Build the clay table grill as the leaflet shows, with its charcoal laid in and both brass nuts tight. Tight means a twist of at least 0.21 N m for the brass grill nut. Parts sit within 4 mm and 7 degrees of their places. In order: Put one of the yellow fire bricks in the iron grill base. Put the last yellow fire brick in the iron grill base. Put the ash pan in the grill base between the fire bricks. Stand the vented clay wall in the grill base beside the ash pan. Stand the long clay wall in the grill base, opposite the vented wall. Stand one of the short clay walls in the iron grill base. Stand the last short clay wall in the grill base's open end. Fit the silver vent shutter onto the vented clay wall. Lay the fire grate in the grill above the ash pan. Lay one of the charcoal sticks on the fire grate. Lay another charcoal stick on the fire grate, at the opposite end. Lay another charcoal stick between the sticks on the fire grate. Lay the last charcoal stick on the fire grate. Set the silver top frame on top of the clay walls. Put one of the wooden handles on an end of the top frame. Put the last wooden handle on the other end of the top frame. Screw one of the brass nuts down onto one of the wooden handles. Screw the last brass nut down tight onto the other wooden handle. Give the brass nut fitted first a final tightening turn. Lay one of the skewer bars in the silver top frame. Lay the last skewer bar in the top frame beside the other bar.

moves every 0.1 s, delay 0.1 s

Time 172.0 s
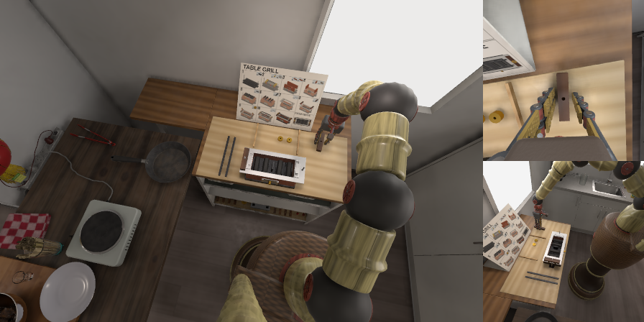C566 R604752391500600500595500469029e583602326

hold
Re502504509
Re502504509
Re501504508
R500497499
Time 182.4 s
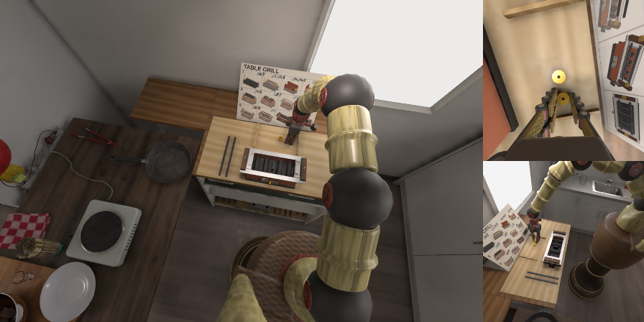C566 R563750392499600500533500594025e559597328

R502458483500487500500
R504454473500479500500
R506457464499472500500
R507463458499467500500
R507469456499465500500
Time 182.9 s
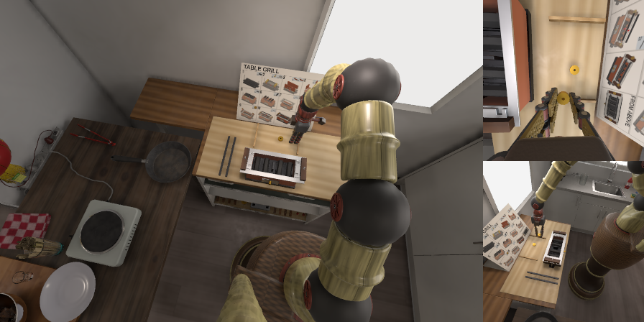C566 R565731381499600500500500600025e560575317

R506475455499463500500
R506479454499462499500
R507483453499461499500
R507486452499462500500
R507490457499466500500
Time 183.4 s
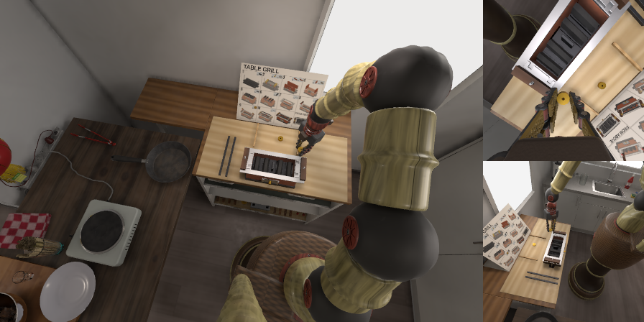C566 R568721358499600500437500578025e562560303

R506494463500471500500
R504498472499478500500
R503501481499484500500
R501503489499491500500
R501503495
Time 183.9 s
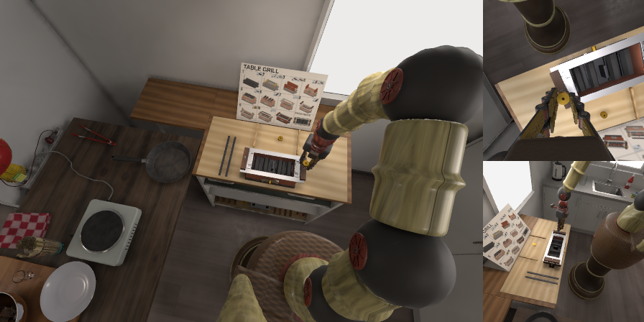C566 R570720344499600499411500545025e563557298

R501502498
hold
hold
hold
hold
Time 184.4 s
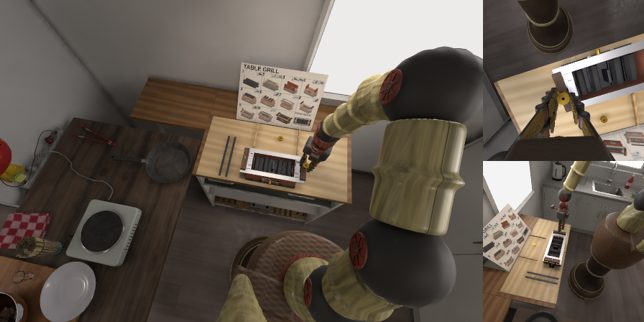C566 R570721343499600498410500544025e563558298

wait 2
R500499499
R500500499
R500501499
R500502499500499500500
R501504499
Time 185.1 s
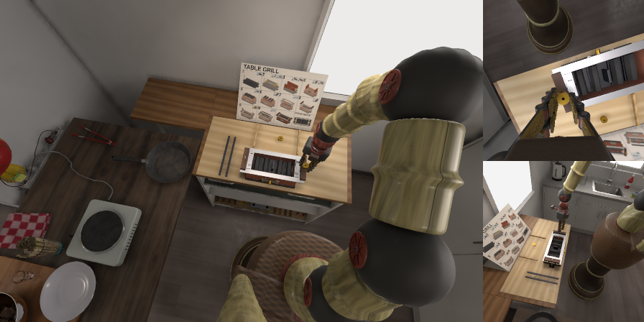C566 R570722343499600498410500544025e563558299

R501504499
R501504498
R500502498
hold
hold
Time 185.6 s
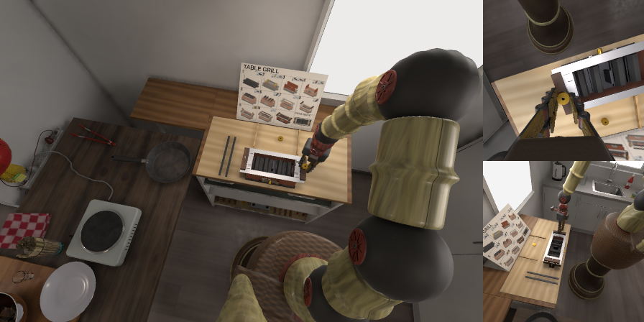C566 R570724343499600498410500543025e564560300

hold
R501501498
R501503498
R501504498
R500503498500505500500
R500502498500525500500
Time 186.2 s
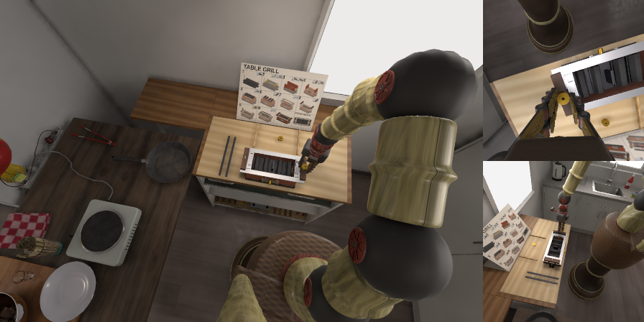C566 R570726343499600498410500544025e564561301

R500501498500547500500
R501501498500559500500
R500501498499562500500
R500501497499563500500
R500501497500562499500
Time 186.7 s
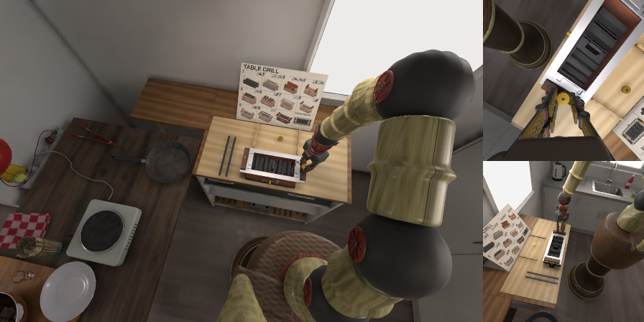C566 R570726344499600498477501597025e564561302

R500501497500562499500
R500500497500562500500
R500500497500563500500
R500500497500563500500
R500500497500562500500
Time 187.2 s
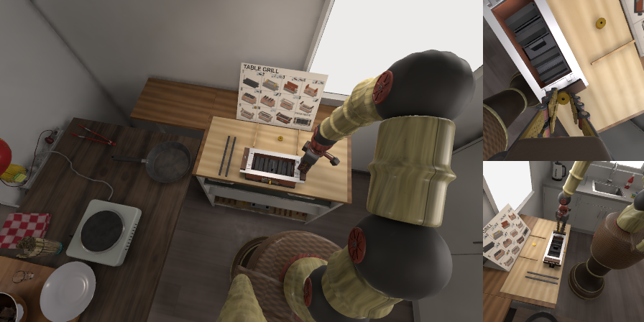C566 R570726343500600499577500564025e563561301

R500500497500562500500
R500500497500562500500
R499500498500562500500
R499500498500563500500
R499500498500563500500
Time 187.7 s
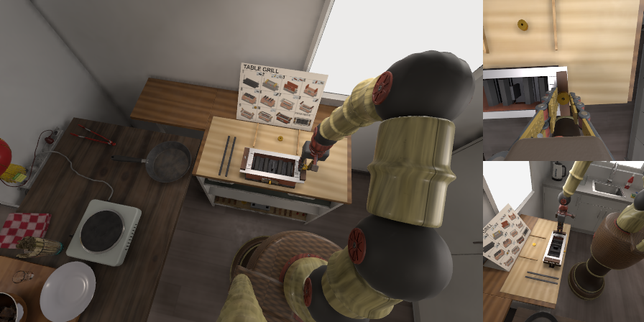C566 R570726343500600499591499460025e563561301

R499500498500562500500
R499500498499562500500
R500500498499562500500
R500500498500562499500
R500500498500563499500
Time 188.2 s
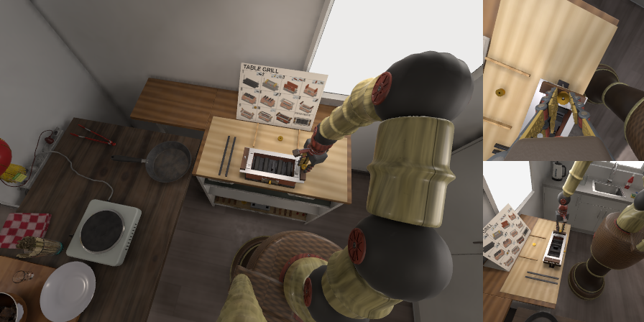C566 R570726343500600498504498400025e563562301

R500500498500563500500
R500500498500562500500
R500500498500562500500
R500500498500562500500
R500500498499559500510
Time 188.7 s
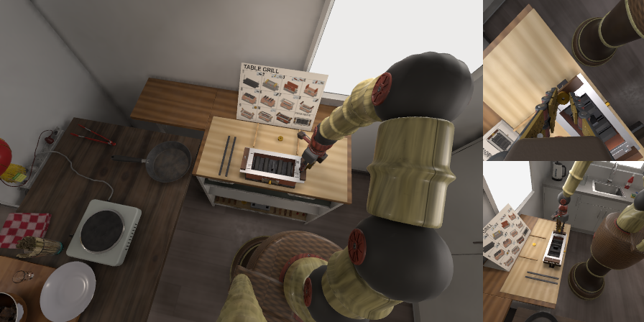C566 R570726343500600498412499452025e564562301

R500500498499538500509
R500500498500515500500
hold
hold
R501498499500500500500
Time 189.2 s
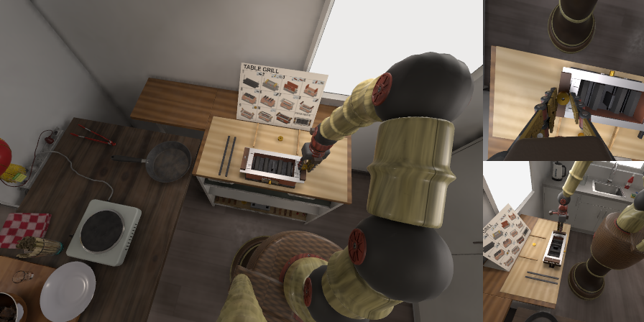C566 R570727343499600498400499495034e564562301

R501498499500496500500
R501498499500476500500
R500498498500454500500
R500498498500442500500
R500498498500439501500
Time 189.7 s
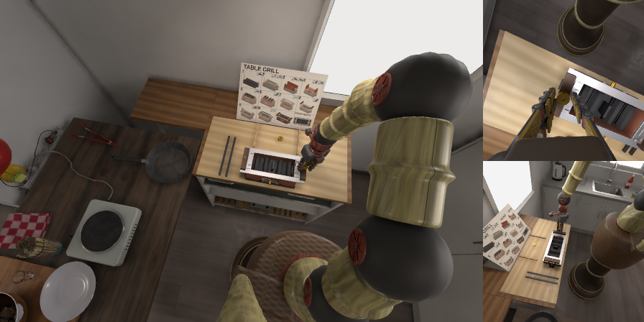C566 R570726343500600498412499453034e563562301

R501499499500439501500
R501499499500439501500
R501499499500439501500
R501498499500439501500
R501498498500439501500
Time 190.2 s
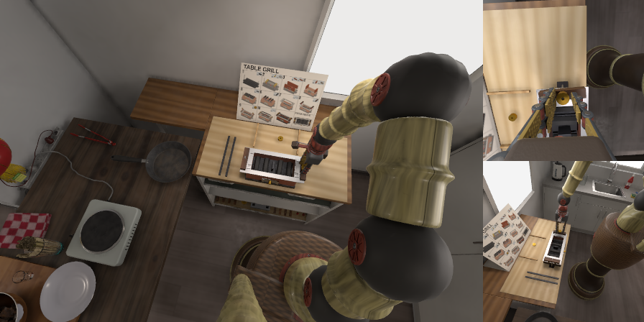C566 R570727343500600498502498400034e563562301

R500498498501439501500
R500498499501440501500
R501498499500440500500
R501499499500439500500
R500499499500439500500
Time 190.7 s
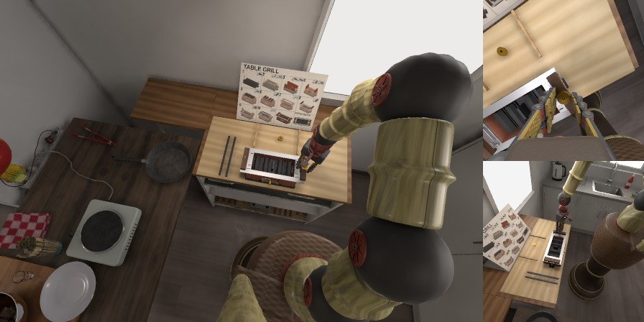C566 R570726343501600498590499456034e563562301

R501499499500439501500
R501498499500439501500
R501498498500439501500
R500498498501440501500
R500499498501440501500
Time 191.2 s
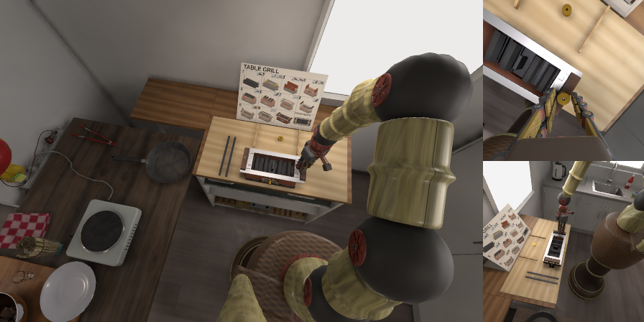C566 R570726343500600498580501560034e564562301

R501499499500439500500
R501498499500439500500
R500498499500439500500
R500499498500439501500
R500499498500439501500
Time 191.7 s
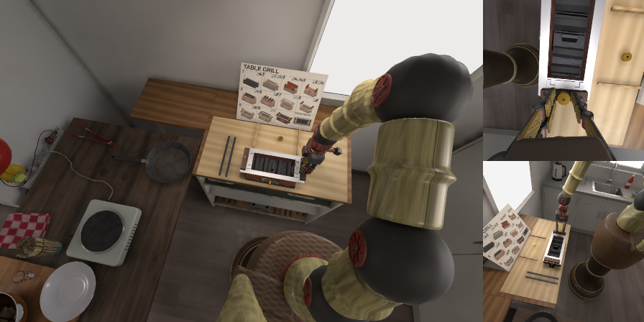C566 R570726343500600498483502599034e563562301

R501498498501440501500
R501498499501443501466
R501498499500460500500
R500499499500480500500
R500499499500493500500
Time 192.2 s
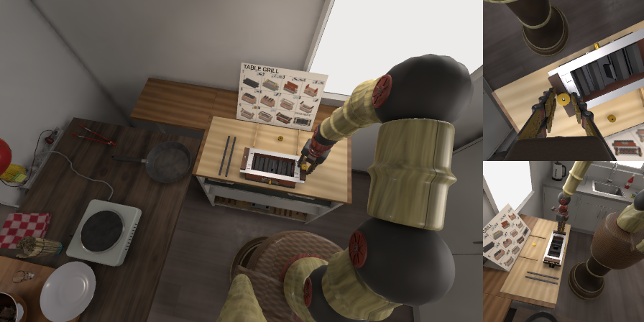C566 R570726343500600498412501547034e563562301

hold
hold
R501498498
hold
hold
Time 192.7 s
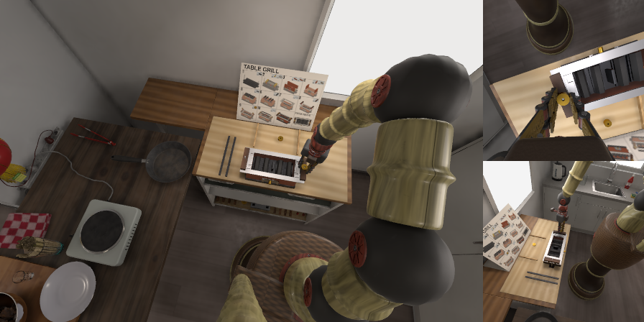C566 R570726343500600498411501545025e564562301

R501498498500525500500
R501498498500549500500
R501498498500561500500
R501498498500562499500
R501498498500562499500
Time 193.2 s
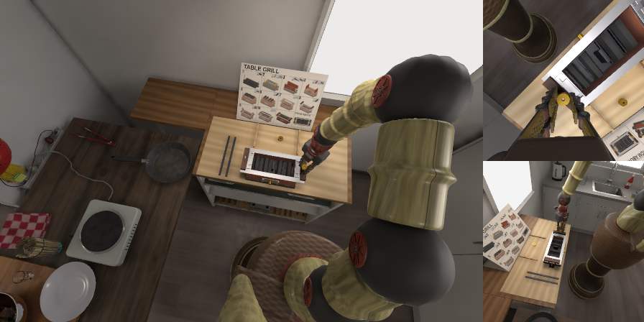C566 R570727343499600498468501595025e564562300

R501498497500562499500
R501498497500562500500
R501498497500562500500
R501498497499563499500
R500498497499563499500
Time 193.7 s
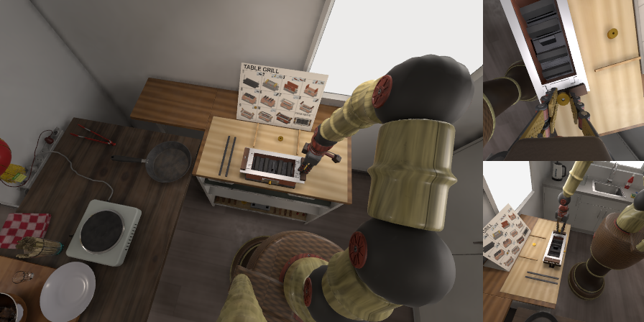C566 R570727343500600499562501579025e564562300

R500498497500562500500
R500498497500562500500
R500498497500562499500
R499497497499562499500
R499497497500562500500
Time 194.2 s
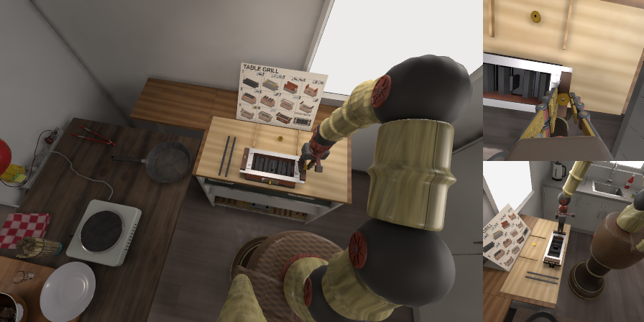C566 R570727343501600499595499469025e563562300

R499498497500563500500
R499497497500563500500
R499497498500562500500
R499497498500562500500
R499497498500562500500
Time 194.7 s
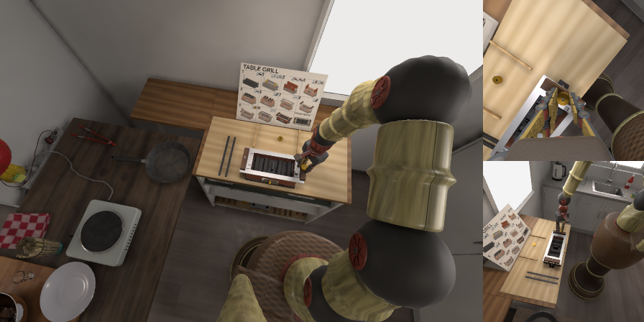C566 R570727343500600498514498401025e563562300

R499497498499562500500
R499497499499562500500
R499497499500562500500
R500497499500562499500
R500497499500563499500
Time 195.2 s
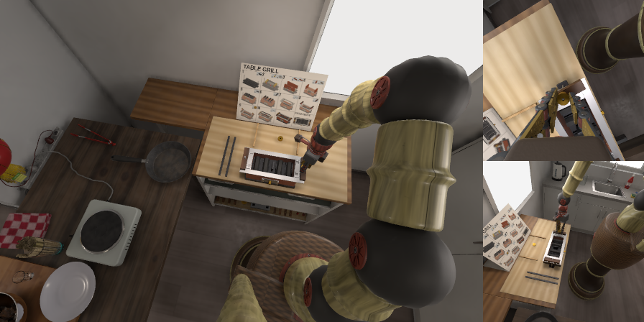C566 R570727343500600498425498434025e563563300

R500497499500559499510
R500497499500537500500
R500497498500514500500
hold
hold
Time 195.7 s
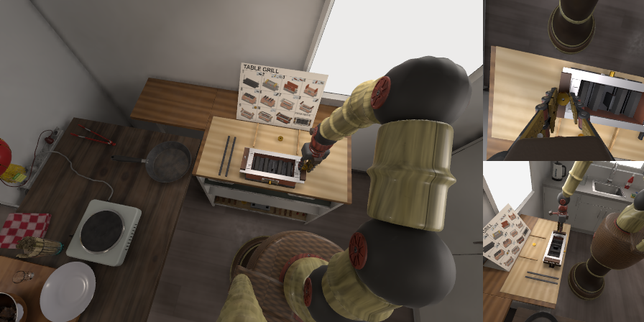C566 R570727343499600497400499495026e563563300

R501498499
R501499499501496500500
R501499499501476500500
R501499499500454500500
R501498499500442500500
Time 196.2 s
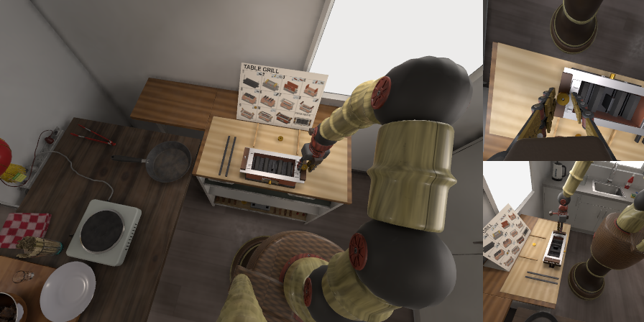C566 R570726343500600498404499473035e563563300

R500498498500439501500
R500498498500439501500
R501499498500439501500
R501499499500439501500
R501498499500439501500
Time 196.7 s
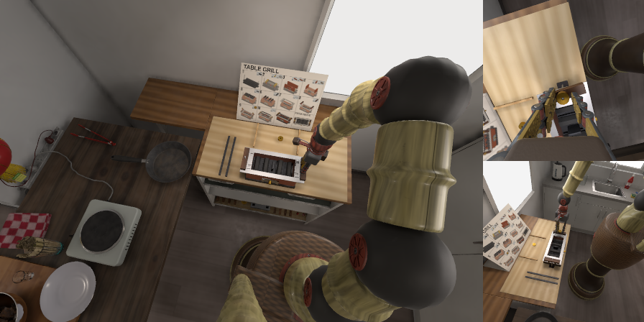C566 R570726343500600498480498402035e563563300

R500498499500440500500
R500498498500440500500
R500499498500439501500
R501498499500439501500
R501499499500439501500
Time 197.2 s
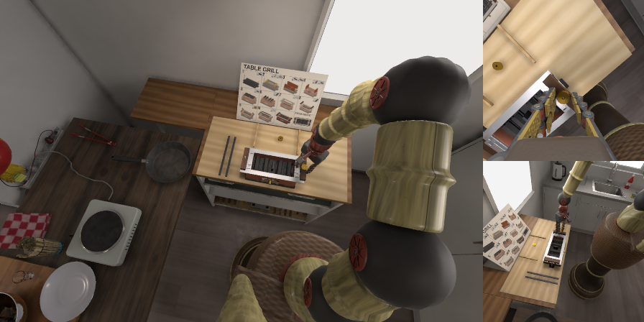C566 R570726343500600498578498437035e563562300

R501498499500439501500
R501499499501439501500
R501498499501439500500
R500498498500440500500
R500498499500440500500
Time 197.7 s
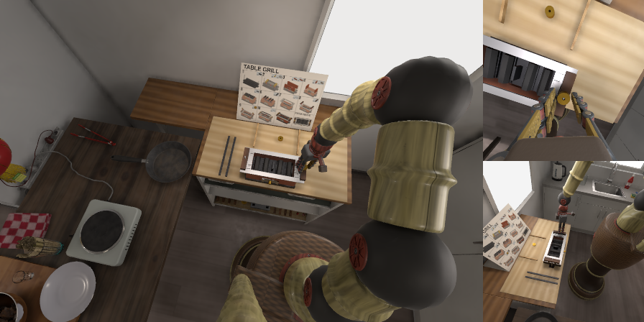C566 R570726343500600498586501551035e563562300

R500499499500439501500
R501499498500439501500
R501498498500439501500
R501498498501439501500
R500498499501439501500
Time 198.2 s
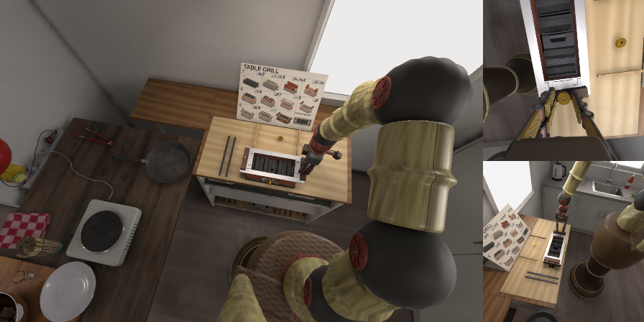C566 R570726343499600498505502600035e564562300

R500499499500439500500
R500499499500440500500
R501499498500443500465
R501498499500460501500
R501498499500480501500
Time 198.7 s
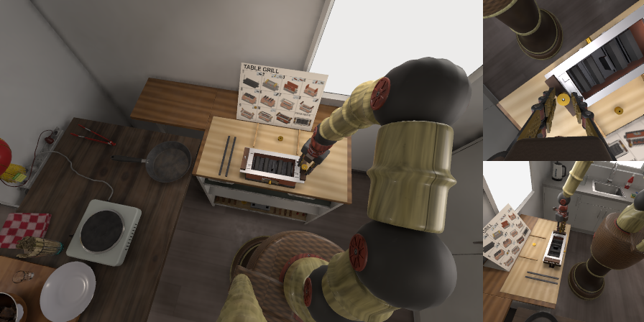C566 R570726343500600498414501551034e563563300

R501498499501493500500
hold
R500498498500500500500
hold
hold
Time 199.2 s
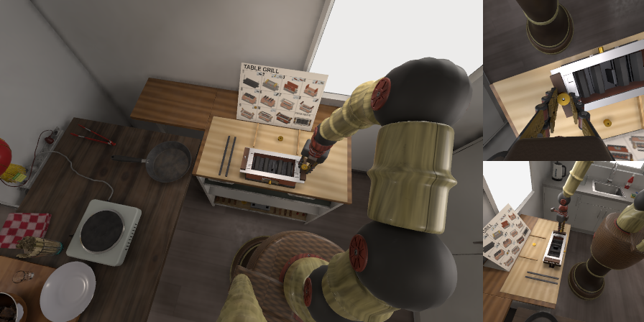C566 R570726343500600498411501545025e563563300

hold
R500498499500525500500
R500498499500550500500
R501498498500561499500
R501498498500561499500
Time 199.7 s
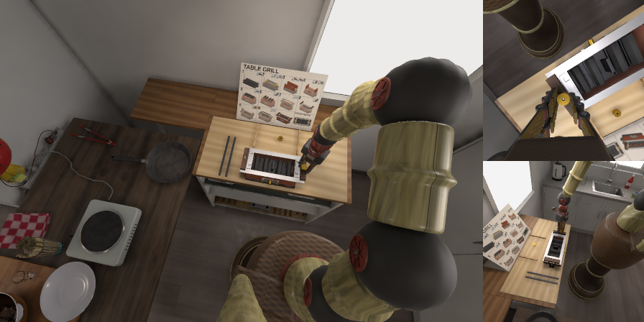C566 R570726343499600498440501580025e563563300

R501498498500561499500
R501498498500561500500
R501498498500561500500
R501498498500562499500
R501498498500562499500
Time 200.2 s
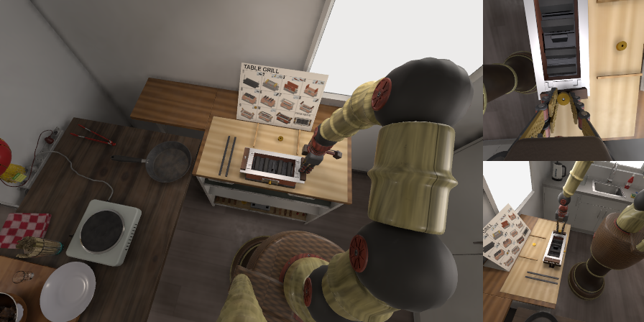C566 R570727343500600499554501584025e563562299

R501498497500561499500
R501498497500561500500
R500498497500562500500
R500498497500562499500
R500498497499561499500
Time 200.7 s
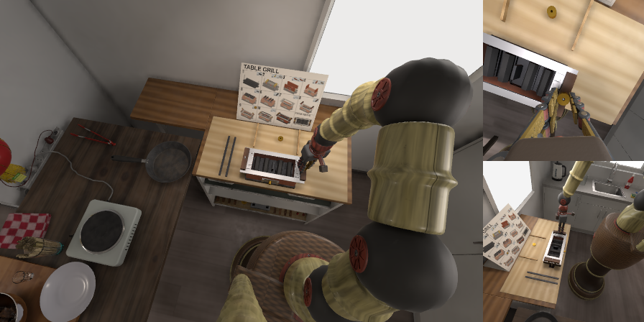C566 R570727343500600499600500501025e563563299

R500498497499561500500
R500498497500562500500
R500498497500562499500
R499498497499561499500
R499498497499561500500
